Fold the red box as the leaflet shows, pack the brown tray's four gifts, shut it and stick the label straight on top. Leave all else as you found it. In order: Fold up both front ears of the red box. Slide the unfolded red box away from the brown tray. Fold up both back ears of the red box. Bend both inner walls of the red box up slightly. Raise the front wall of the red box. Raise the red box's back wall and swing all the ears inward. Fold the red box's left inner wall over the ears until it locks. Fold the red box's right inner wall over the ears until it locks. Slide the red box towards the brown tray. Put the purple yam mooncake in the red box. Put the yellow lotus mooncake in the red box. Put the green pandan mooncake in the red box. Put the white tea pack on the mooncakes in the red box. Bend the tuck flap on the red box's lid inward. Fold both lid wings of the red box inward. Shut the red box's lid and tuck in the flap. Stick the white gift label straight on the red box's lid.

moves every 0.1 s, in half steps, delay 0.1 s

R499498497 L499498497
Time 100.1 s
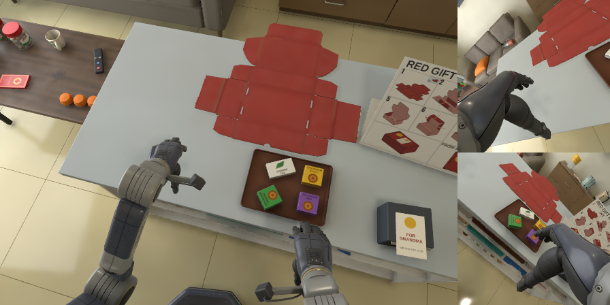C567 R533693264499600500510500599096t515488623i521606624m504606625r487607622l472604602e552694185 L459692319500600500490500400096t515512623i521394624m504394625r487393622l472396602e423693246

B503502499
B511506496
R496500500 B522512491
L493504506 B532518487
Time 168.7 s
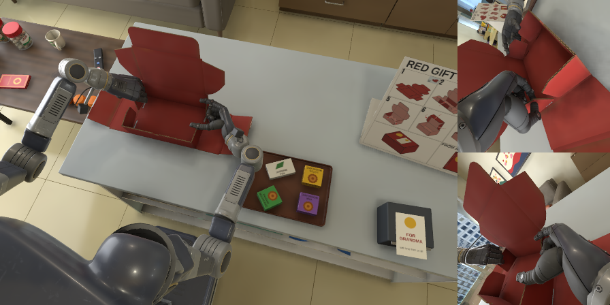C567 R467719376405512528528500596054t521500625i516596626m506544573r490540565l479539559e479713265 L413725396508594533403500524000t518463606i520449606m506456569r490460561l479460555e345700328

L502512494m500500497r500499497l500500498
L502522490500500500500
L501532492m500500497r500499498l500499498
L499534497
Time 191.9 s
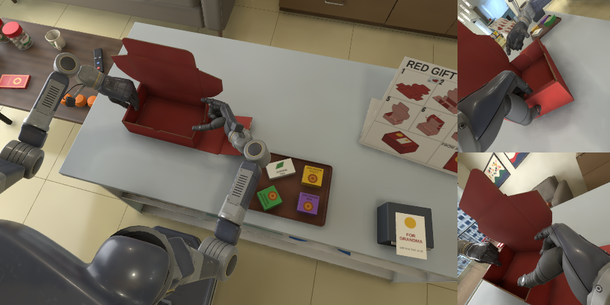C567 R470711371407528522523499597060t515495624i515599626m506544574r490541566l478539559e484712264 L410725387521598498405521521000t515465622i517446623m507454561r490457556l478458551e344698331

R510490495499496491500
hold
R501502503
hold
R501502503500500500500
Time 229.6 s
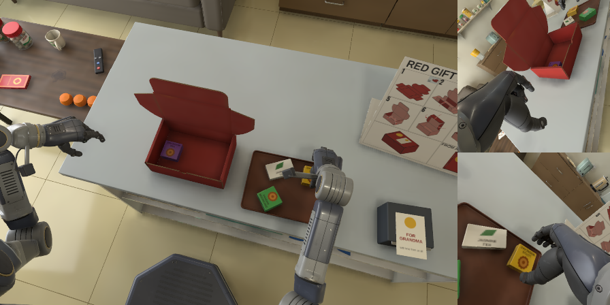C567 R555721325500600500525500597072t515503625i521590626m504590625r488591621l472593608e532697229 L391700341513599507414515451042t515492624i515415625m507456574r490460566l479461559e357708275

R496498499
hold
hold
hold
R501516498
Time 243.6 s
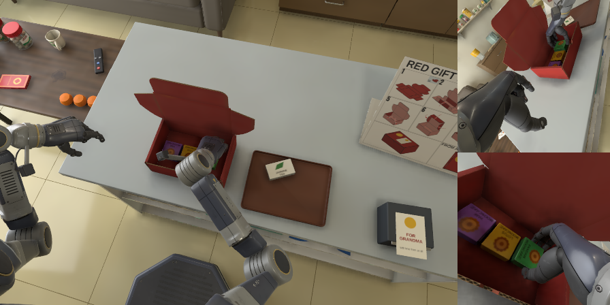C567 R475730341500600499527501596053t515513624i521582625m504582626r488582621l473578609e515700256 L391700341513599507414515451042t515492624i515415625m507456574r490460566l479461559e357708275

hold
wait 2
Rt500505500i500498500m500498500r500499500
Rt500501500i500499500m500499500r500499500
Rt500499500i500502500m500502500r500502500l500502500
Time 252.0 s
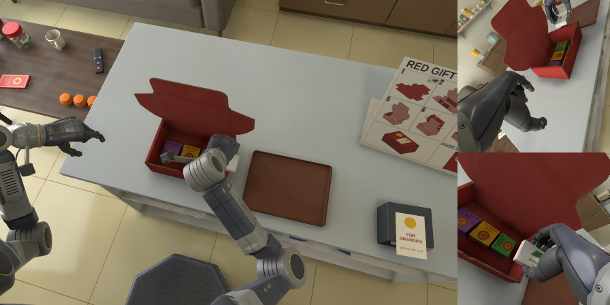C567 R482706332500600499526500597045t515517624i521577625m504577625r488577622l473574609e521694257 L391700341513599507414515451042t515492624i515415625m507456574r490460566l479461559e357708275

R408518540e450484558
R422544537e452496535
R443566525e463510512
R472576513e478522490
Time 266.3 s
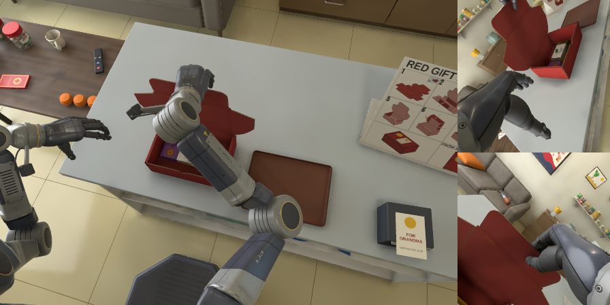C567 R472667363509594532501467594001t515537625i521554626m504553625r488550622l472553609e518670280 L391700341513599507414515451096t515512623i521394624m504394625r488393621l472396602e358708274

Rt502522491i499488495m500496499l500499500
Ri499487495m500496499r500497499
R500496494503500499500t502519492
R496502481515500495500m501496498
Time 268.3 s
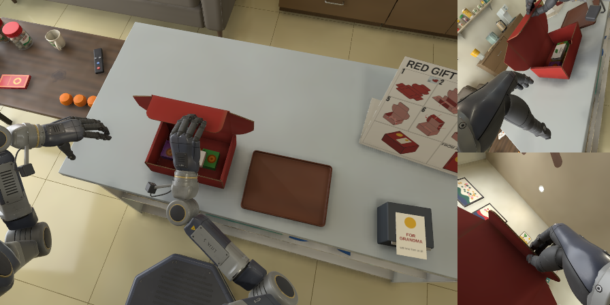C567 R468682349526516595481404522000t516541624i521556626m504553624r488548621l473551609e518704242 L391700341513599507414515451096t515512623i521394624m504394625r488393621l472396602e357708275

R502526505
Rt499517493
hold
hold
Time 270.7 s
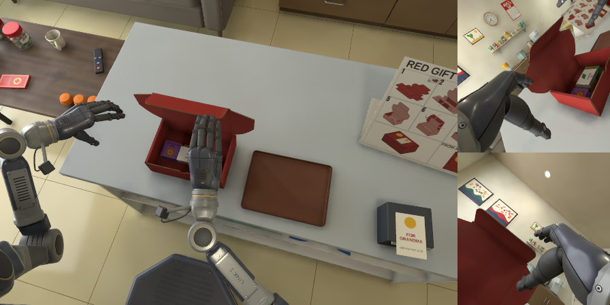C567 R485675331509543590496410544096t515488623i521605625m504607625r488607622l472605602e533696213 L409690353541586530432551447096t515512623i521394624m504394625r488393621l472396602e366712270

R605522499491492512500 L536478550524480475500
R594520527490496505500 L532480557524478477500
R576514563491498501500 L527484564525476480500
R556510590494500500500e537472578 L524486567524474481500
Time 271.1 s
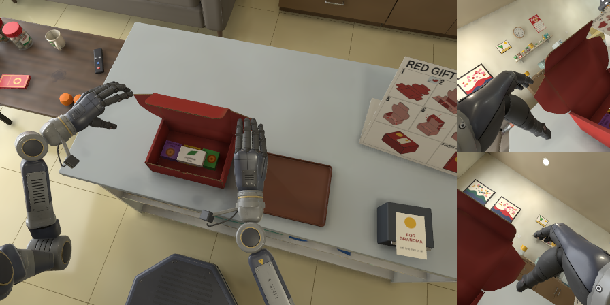C567 R506680334500550587500413550096t515488623i521604625m504607625r488607622l472605602e540688209 L417685365549571551451570448096t515512623i521394624m504394625r488393621l472396602e371714267

R541506599496502500500 L522488572523472483500
R530502591 L517490567520474486500
R517500573498502499500 L512492554517480489500
R508498546 L505494532512486492500
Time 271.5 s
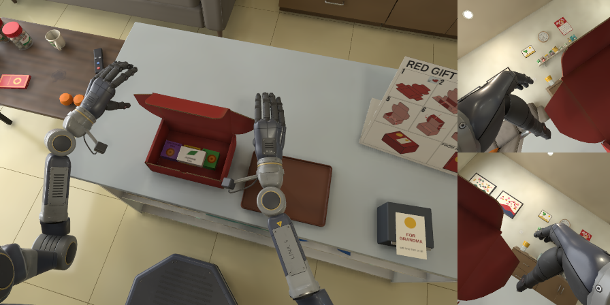C567 R515682355500553585501415553096t515488623i521604625m504607625r488607622l472605602e544684226 L422682381545557569469582452096t515512623i521394624m504394625r488393621l472396602e373713270

R501496520 L502496511
R497498501
hold
L498498499
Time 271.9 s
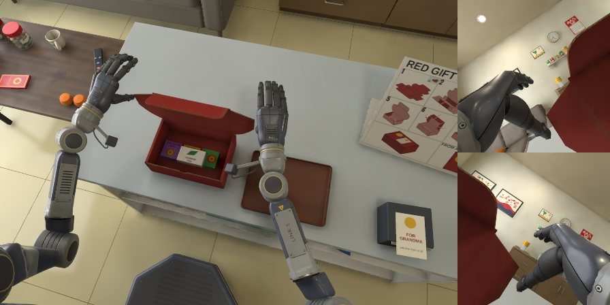C567 R516681359500553585501415553096t515488623i521604625m504607625r488607622l472605602e544684229 L423681384543553573473585454096t515512623i521394624m504394625r488393621l472396602e374713270

hold
hold
R496500499 L497500501
R496500499
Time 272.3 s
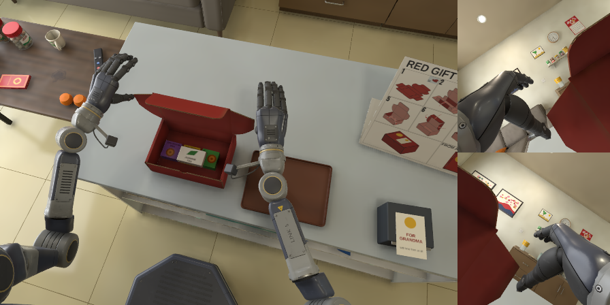C567 R516682359501553585501415553096t515488623i521604625m504607625r488607622l472605602e544684229 L423681385543553573473585454096t515512623i521394624m504394625r488393621l472396602e373713271

hold
hold
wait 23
R500498506 L499498504
R498498512500498500500 L503498508
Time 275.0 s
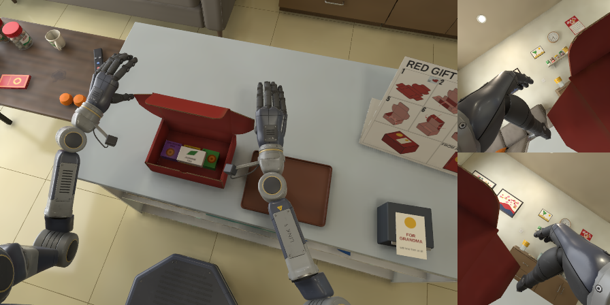C567 R516682359501553585501415553096t515488623i521604625m504607625r488607622l472605602e544684229 L422682385543553573473585454096t515512623i521394624m504394625r488393621l472396602e373713271

R485500511 L514500503
R474498505e504492519 L523500491
R470498489 L518500475
R473498470 L508498462
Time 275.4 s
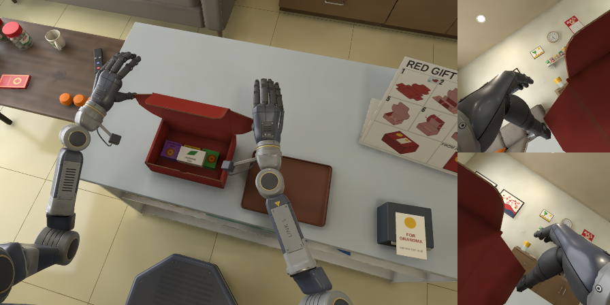C567 R513682362500553585500415553096t515488623i521604625m504607625r488607622l472605602e544683232 L425682386543553573473585454096t515512623i521394624m504394625r488393621l472396602e374713272

R474498462 L502498456500500500500
R472500461 L504500455
R466502466t507501501 L511502455t507499501
R458500471497498501500t509501501 L520500454498500499500t509499501
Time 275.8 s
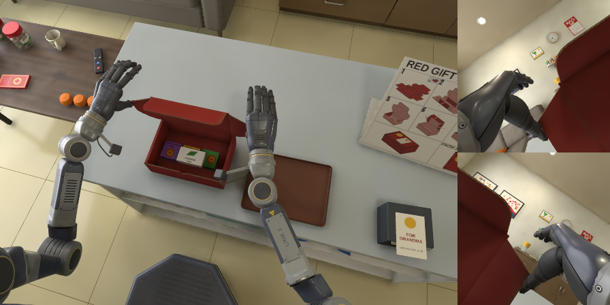C567 R508682354501553585500415553096t508487622i521604625m504607625r488607622l472605602e544684227 L426682376542553574473585454096t508514622i521394624m504394625r488393621l472396602e376715263

R448498478495498502500t511502501 L532500456496502500500t512498502
R446500486493496502500t511501501e515472527 L538500463492504503500t512498501
R446502496489494500500t509500500e519460541 L542504473488508504500t510498501
R448504506485492501500 L545504483487508506500
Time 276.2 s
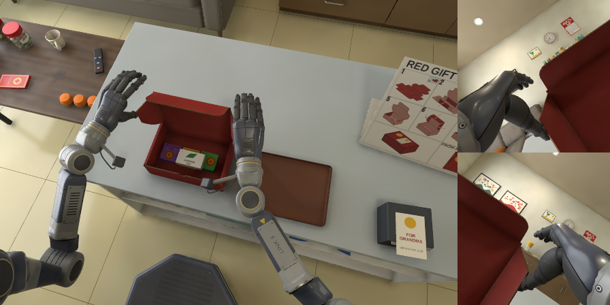C567 R498682350498557582498418556096t516488623i521604625m504607625r488607622l472605602e547678231 L432682368543557570470582452096t517513623i521394624m504394625r488393621l472396602e378716260

R451504516483492500500t505500500 L546504492486508508500t504498501
R459502519485492499500 L542502497488508508500t502498501
R476500512 L524500498492504503500
R490500503t502500500 L508500497t501498500
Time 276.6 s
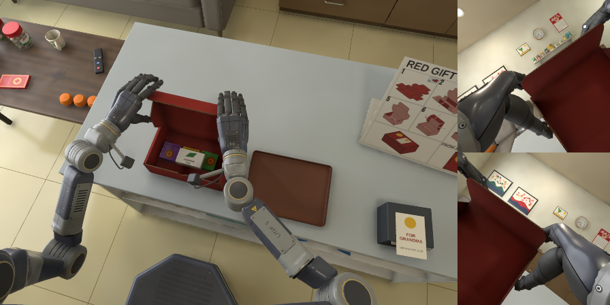C567 R489683353494565575494424565096t519488623i521604625m504607625r488607622l472605602e549669241 L442683366543565562462576447096t519512623i521394624m504394625r488393621l472396602e379715266

R497498497499500502500 Lt500498500
Rt501500500 Lt499499500
Rt500501500
hold
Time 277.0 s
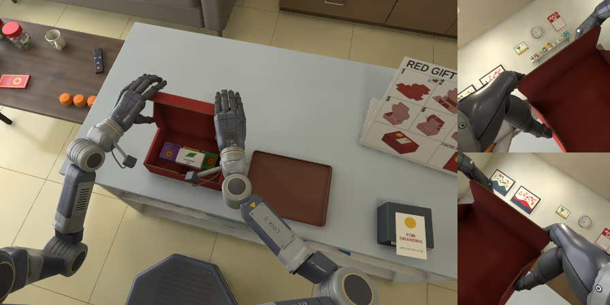C567 R489683353493566575494425566096t519487623i521604625m504607625r488607622l472605602e549668242 L442683366543566562462575446096t517512623i521394624m504394625r488393621l472396602e379715266

Lt500498501
Rt500502500
Rt500503500
Rt501503500
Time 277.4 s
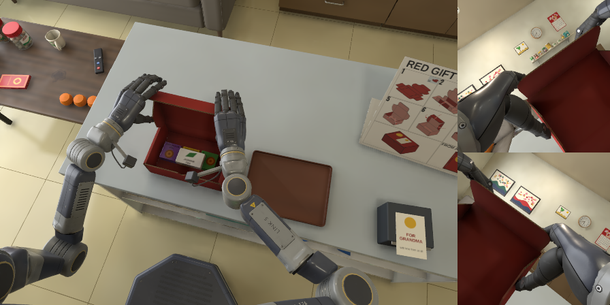C567 R489683353493566575494425566096t517488623i521604625m504607625r488607622l472605602e549668241 L442683366543566562462575446096t515512623i521394624m504394625r488393621l472396602e379715266

Rt502503501 Lt501499500
Rt502503501
Rt501503501 Lt501500500
hold
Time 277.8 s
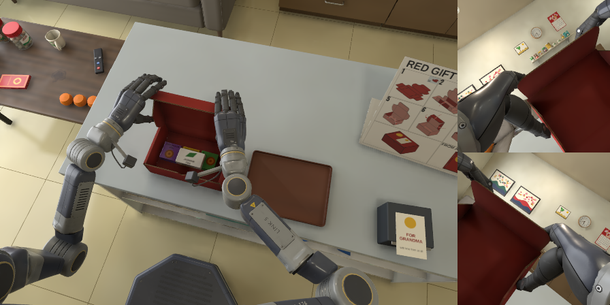C567 R489683353493566575494425566096t516490623i521604625m504607625r488607622l472605602e549668241 L442683366543566562462575446096t515511623i521394624m504394625r488393621l472396602e379715266

Lt502500500
Rt501503500
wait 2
Lt502499500
hold
Lt502498500
hold
Lt502498500
Lt502497501
Rt502501501
Lt503497501
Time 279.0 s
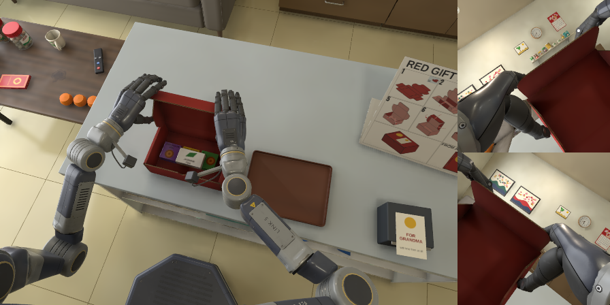C567 R489683353493566575494425566096t515491622i521604625m504607625r488607622l472605602e549668241 L442683366543566562462575446096t515510623i521394624m504394625r488393621l472396602e379715266

hold
hold
R497500501498502499500t500515503i500492501m500491501r500492500l500494503 L499498502497502501500t500485502i500513501m500509500r500509500l500506503
R499502504494502500500t500518502i500488501m500487501r500488500l501491505 L502500505494502504500t499482502i500516501m500513500r500513500l501509505
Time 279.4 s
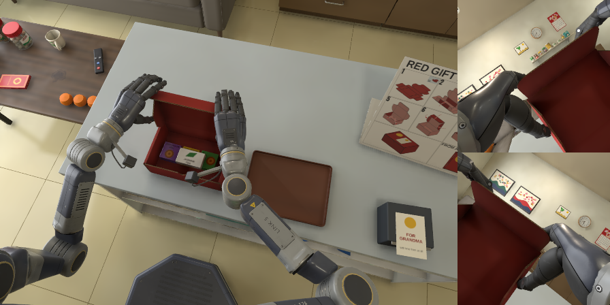C567 R489683353493566575495425566096t515492623i521604625m504606625r488606622l472604602e549668241 L442683366543566561462575446096t516509623i521395624m504394625r488394621l472396602e379715266

R499502504490502498500t500515501i501499500m500488500r500489500 L504500506493502506500t500484501i500514500m500513500r500513500
R497500503490502498500t501509500i501508498m500489500r500489500l500494503 L504500506492502505500t501489500i500512500m500513500r500513500l500506503
R495500502490502498500t501508500m500489500r500489500l500492503 L502500505492502505500t501490500i500502500m500512500r500513500l500508503
R497500501492502499500t502508500m500488500r500489500l500490502 L501504503492502505500t501491500m500512500r500511500l500509502
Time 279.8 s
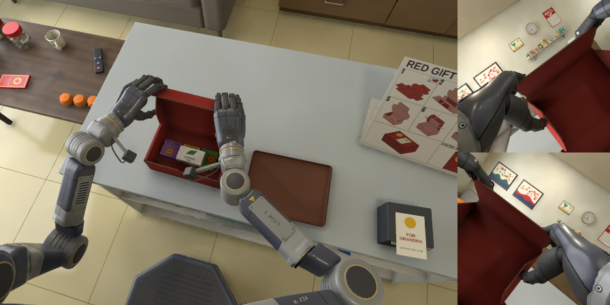C567 R489684354495571570495430571074t513507625i521602625m504590626r488590622l472594607e550662245 L443683368542571557458570443065t514492624i521412625m504412625r488412621l472406608e379713271

R497502501494502500500t502500500i500496501m500500499r500502500l500498501 L499506502494502504500t502494500i500506500m500499500r500503500l500507501
R498504499496502500500t502508500i499491502m500500499l500503499e500484511 L500508500497500503500t502487499i500512500m501500500
R496504499t502516499i499488502m500497499 L500508500497500501500t503480498i500516500m500503500l500501500
R496504499t503518498i500490502 L501508498
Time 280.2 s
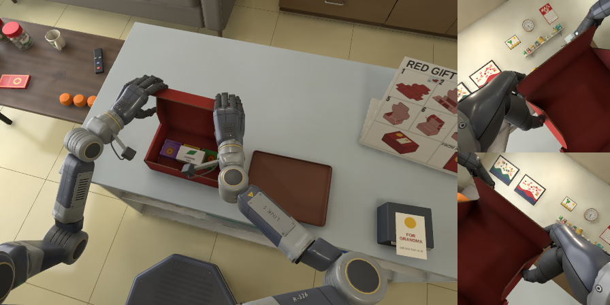C567 R489684354496574567495433574061t513514625i521594627m504587625r488590622l473589609e551657248 L443683368540573555456568441051t514480624i521413625m504415625r488418621l472415609e379713274

R497504497t503518497i500492501m500491500r500498500l500501500 L499512497t503482496i499521498m500510499r500505500l500506500
R498506495t502514497i500490499m501489500r500493500l499497500 L498514495t502488497m500510499r500509500l500509500
R498508493i500489498m501488499r500493500l499496500 L496516494t501498499i500516499m500507499l500508500
R498510493t501508498i500489498m500488498r500493500l500495499 L496522494t500506502i500511500m500503500
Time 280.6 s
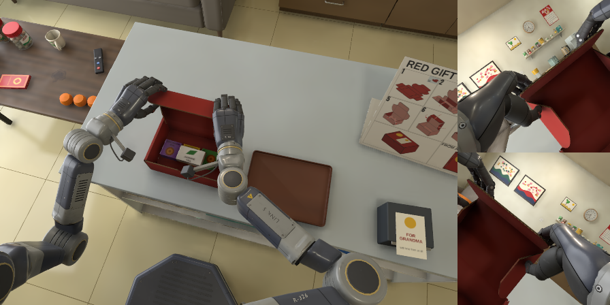C567 R488684353496574567495432574041t515529622i521588626m504583625r488584622l473585610e551658247 L443683367541572555456569442033t515468622i521420625m504422625r488425621l472423609e379713273

R498514493t501508498i500489499m500487498r500494500l500496499 L493526495t500509502i500508500m500501500
R500518489t501506499r500495500l500496500 L494530493t500509502i499506500m500500501
R497520480500500500500t501502501i500492500m500492500r500495500l500495500 L491534484497500503500t501507501i499506500m500499501
R492520469504500500500t500499502m500496501r500494500l500494500 L490528470502500501500t501505500i500504500m500499500
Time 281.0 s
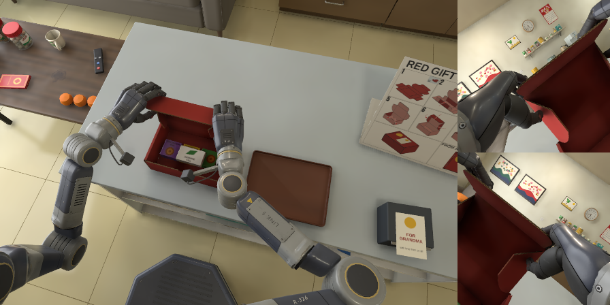C567 R488687351496574567496433574027t515533621i521580626m504571623r488578622l473580609e551660246 L442686365541574554456568441042t514478624i521421625m504422625r488427621l472425609e379714270

R489526455508500501500t500497502m500497501r500494500l500494500e492554459 L485528456506500496500i500502500
R485530449510500502500i500499500r500495500l500495500 L484532451507500494500t502503500
R486530458513500501500t501498501r500496500l500496500 L487530456509500493500
R489528468513500501500m500498500 L489528466510500491500m500499500
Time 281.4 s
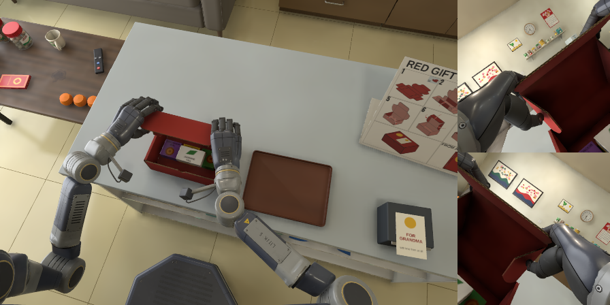C567 R486692342496570571496429570028t514530623i521579626m504569625r488571622l473572609e550671237 L439692357543570557458571444046t513483624i521422625m504421625r488427621l472425609e379716256

R491526473515500501500t502498500m500499500 L491526473512500492500t502501500
R492524476516500502500t502498500i500501500 L491524477512500492500
R493526478515500501500e464554448 L491524479512500490500
R494528481515500501500t502498501e465544452 L490526481512500490500
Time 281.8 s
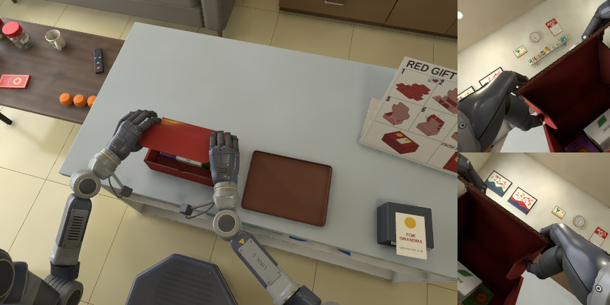C567 R485698337496560580497420560032t513528624i521579626m504570625r488569622l472571609e541688222 L437698351548560564464580452048t513484624i521423625m504420625r488427621l472425609e380716238

R496528481513500501500e466538455 L491528484512500492500
R498528484511500500500e468532460 L490526486509500493500
R499526487511500500500e477522472 L492524488507500494500i500499500r500495500l500494500
R500524489508500501500e486514482 L493520491506500496500i500501500r500499500l500501500
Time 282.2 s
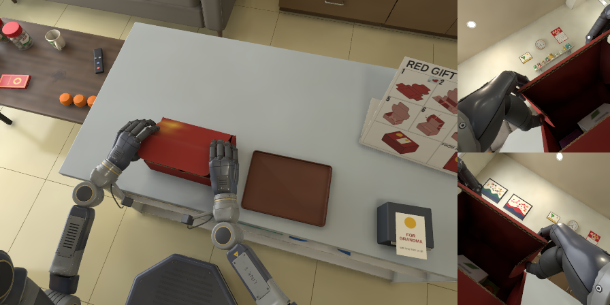C567 R484703334496554584497416553033t514526624i521579626m504570625r488569622l472571609e536694215 L436703348551554567468584457048t514484624i521423625m504420625r488426621l472425609e381715232

R501520492506498502500e494506489 L494516493506500496500i500499500r500496500l500496500
R500514494e500500496 L495510496505498498500
L496504499i500499500
Lt501500501m500502500
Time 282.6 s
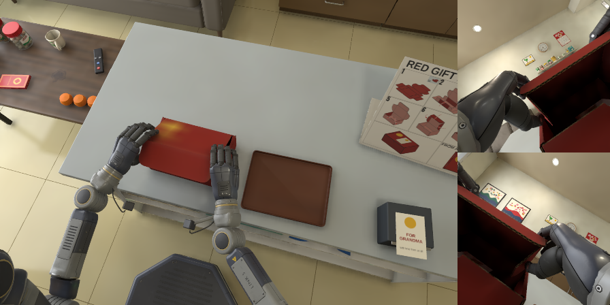C567 R484706332494550586497414550034t514526624i521579626m504571626r488569622l472571609e534695212 L435706347551550570470587460049t514485624i521422625m504420625r488422621l472420609e381714229

hold
Lt502500501
hold
R498498499
R500500500 L501500498t502499500
Rt501500500 L501500496
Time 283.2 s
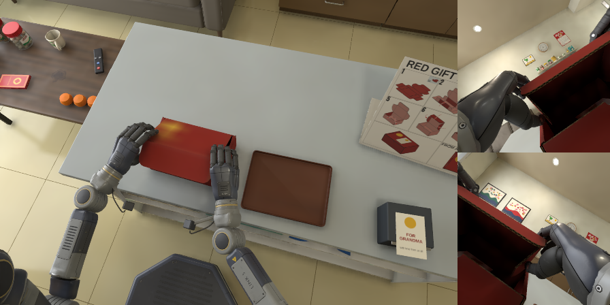C567 R484706332494550586497414550034t514526625i521579626m504571626r488569622l472571609e534695212 L434706348551550570470586460048t514485625i521422625m504422625r488422621l472419609e381714229

R501502498501502498500
Lt502499499
hold
hold
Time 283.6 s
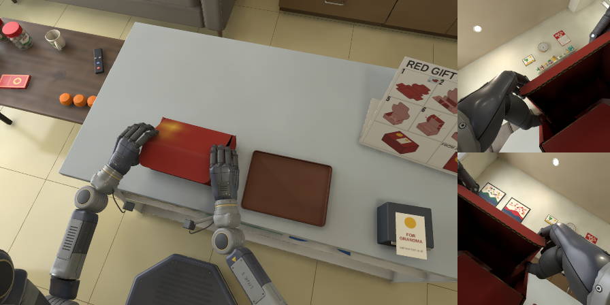C567 R484706332495550586497414550034t514526624i521579626m504571626r488569622l472571609e534695212 L435706347551550570470587460048t515484624i521422625m504422625r488422621l472419609e381714229

L497498507498504499500t502501500i500498500m500498500r500498500l500498500
L492496516498506499500t502511500i500490500m500490500r500490500l500490499
L485490522497506503500t502521500i500482500m500482500r500482500l500484496
L479484526493508506500t502526498i500477499m500478500r500478500l500481493
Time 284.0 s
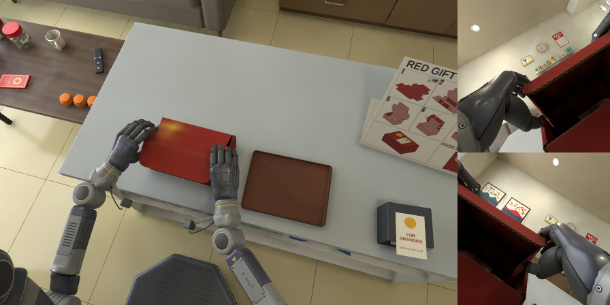C567 R484706332495550586497414550034t514526625i521579626m504571626r488569622l472571609e534695212 L433705350553552567468586460069t516496624i521411626m504412625r488411622l472409608e381715233

L470472523488512510500t502523496i500483498m500483500
L461464519481514516500t501519494m500490500
L462462515477512521500t499504499r500496500l500498499
L469466514474510522500t498495502i500499500r500497500
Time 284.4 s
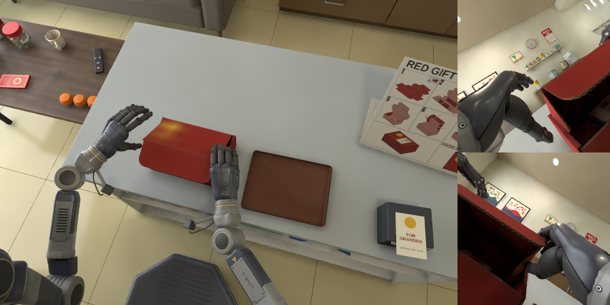C567 R484706332495550586497414550034t514526625i521579626m504571626r488569622l472571609e534695212 L427700354553563557456578455096t518520620i521395624m504394625r488396621l472396603e381716242

L484472513476510525500t498492503
L499478513477512527500
L511482515479512528500
L515484516481510527500
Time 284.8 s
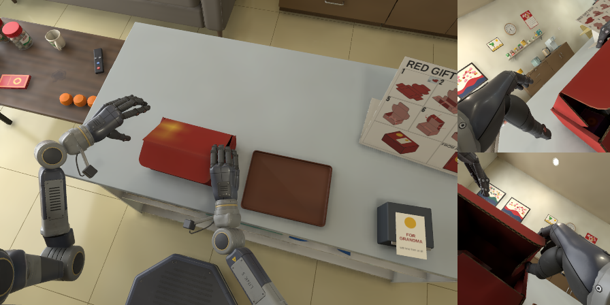C567 R484706332495550586497414550034t514526625i521579626m504571626r488569622l472571609e534695212 L425695357541583538437556446096t515512623i521394624m504394625r488393622l472396602e378715267

L518486515482510530500
L518486513482512530500
L522488515484510530500
L522490515484508530500
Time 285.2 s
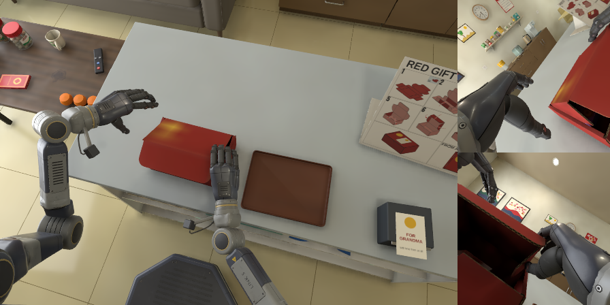C567 R484706332495550586497414550034t514526625i521579626m504571626r488569622l472571609e534695212 L428693360526593525424536446096t515512623i521394624m504394625r488393622l472396602e377709282

L525494512482508530500
L525496512482506530500
L528500511482504532500
L529504509482504532500
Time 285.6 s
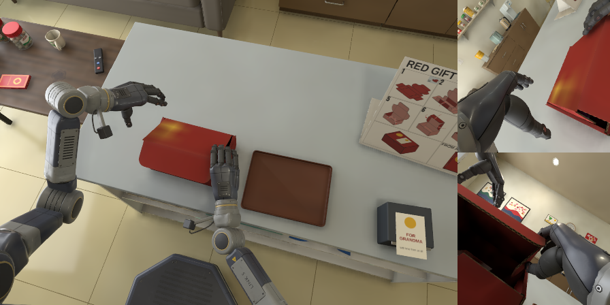C567 R484706332496550586497414550034t514526625i521579626m504571626r488569622l472571609e534695212 L434693363501600509416506447096t515512623i521394624m504394625r488393622l472396602e380696301

L531506510482504530500
L531508508482502530500
L534512506482502530500
L536516507482504530500
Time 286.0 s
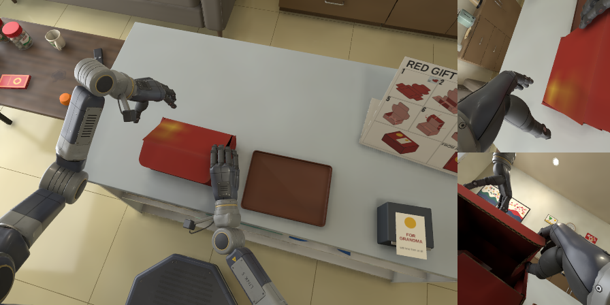C567 R484706332495550586497414550034t514526625i521579626m504571626r488569622l472571609e534695212 L439694364481598496416482449096t515512623i521394624m504394625r488393622l472396602e385687309

L538520508482504530500
L540522507482502530500
L545528506482502530500
L547534505484504526500
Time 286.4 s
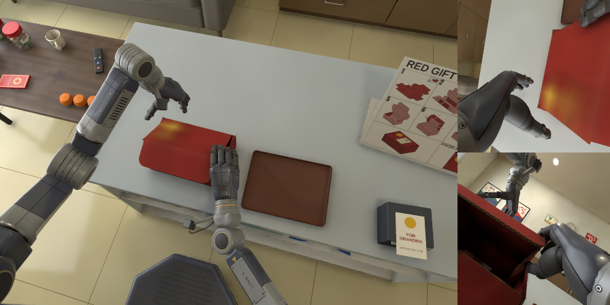C567 R484706332496550586497414550034t514526625i521579626m504571626r488569622l472571609e534695212 L448700366456588481423453457096t515512623i521394624m504394625r488393622l472396602e401671315

L544544496488502519500
L539554487494500511500
L523550483
L505538481
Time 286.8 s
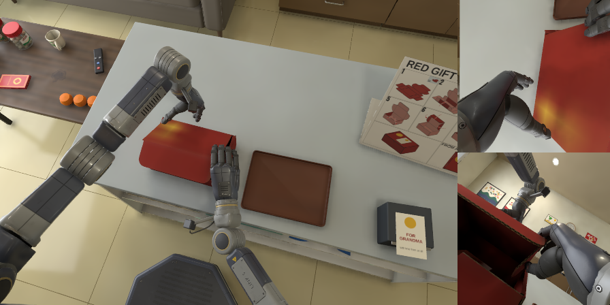C567 R485706332495550586497414550034t514526625i521579626m504571626r488569622l472571609e534695212 L456709365447582476428442461096t515512623i521394624m504394625r488393622l472396602e411664314

L497522486
L497508492
hold
hold
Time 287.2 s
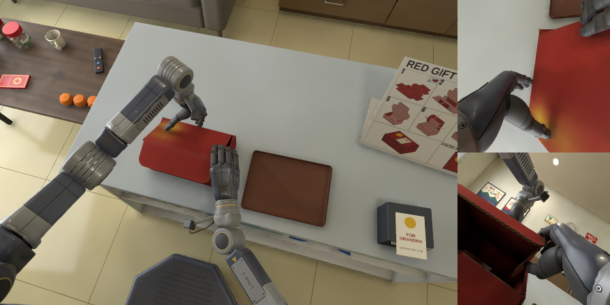C567 R485706332495550586497414550034t514525625i521579626m504571626r488569622l472571609e534695212 L457713362448582477428443461096t515512623i521394624m504394625r488393622l472396602e410669313

hold
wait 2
L495498496
hold
hold
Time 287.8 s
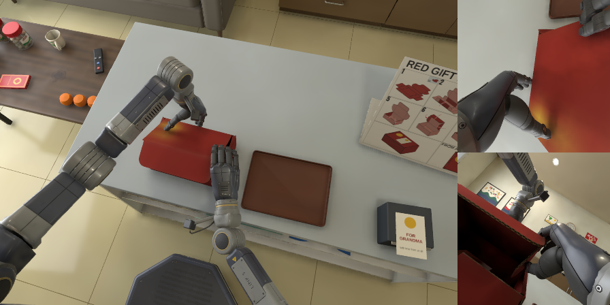C567 R485706332495550586497414550034t514525625i521579626m504571626r488569622l472571609e534695212 L456713362448582477428443460096t515512623i521394624m504394625r488393622l472396602e409669313

hold
hold
hold
Li500501500
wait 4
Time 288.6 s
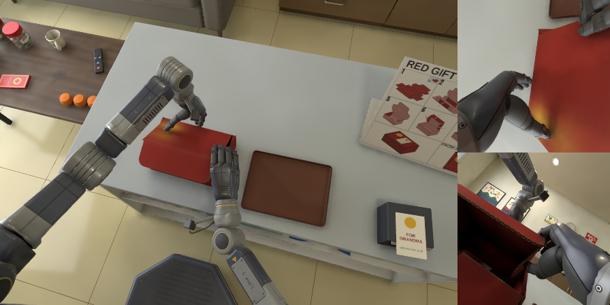C567 R485706332495550586497414550034t514525625i521579626m504571626r488569622l472571609e534695212 L456713362448582477428443460096t515512623i521394624m504394625r488393622l472396602e410669313

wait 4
Li501501500
Li501502500
Li500504501
hold
Li500506502
Li500507502
Li500507502
Li500507502
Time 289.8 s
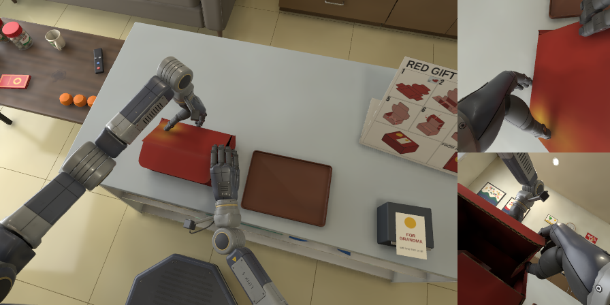C567 R485706332495550586497414550034t514525625i521579626m504571626r488569622l472571609e534695212 L456713362448582477428443460096t515512623i521399625m504394625r488393622l472396602e410669313

Li500506502
Li500506501
hold
Li501504501
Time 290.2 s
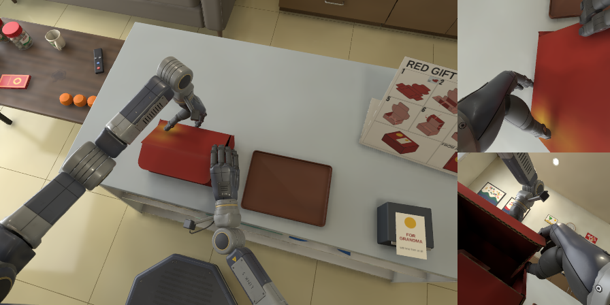C567 R484706332495550586497414550034t514525625i521579626m504571626r488569622l472571609e534695212 L456713362448582477428443460096t515512623i520405627m504394625r488393622l472396602e409669313

R504498506t501496500i500502500m500501500r500504500l500504501 L499500497i501504501
R511496511499498502500t501488500i500505500m500509500r500511500l500511501
R517492511496496500500t501483500i500506500m500513500r500515500l501514500 L499500497500502500500i501501500
R524486505492494499500t501485500i500505500m500513500r500512500l500513499 Li501498499
